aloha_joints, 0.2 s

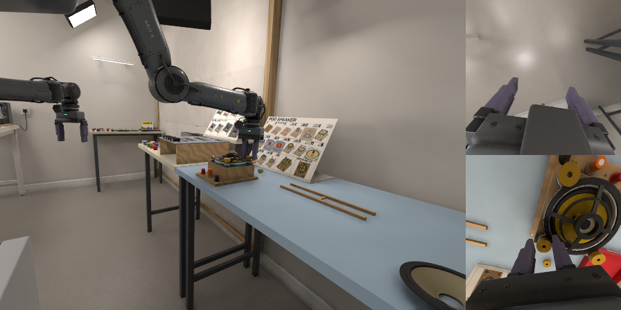R joints 11 14 54 73 -34 -90 6, 353 -611 896, 1 1 -100, 46 89 1, 33. L joints 0 0 -11 99 3 -99 7, 428 180 927, 0 0 -100, 0 -100 0, 94. Torso joints 607. Camera -510 -545 1055, 98 0 -18, 1 -100 4
[0.003, 0.009, -0.189, 1.723, 0.061, -1.724, 0.129, 1.00, 0.187, 0.240, 0.950, 1.267, -0.600, -1.574, 0.110, 0.35, 0.607]

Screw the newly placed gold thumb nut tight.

[0.003, 0.009, -0.190, 1.722, 0.061, -1.724, 0.130, 1.00, 0.197, 0.280, 0.961, 1.215, -0.813, -1.563, -0.147, 0.35, 0.607]
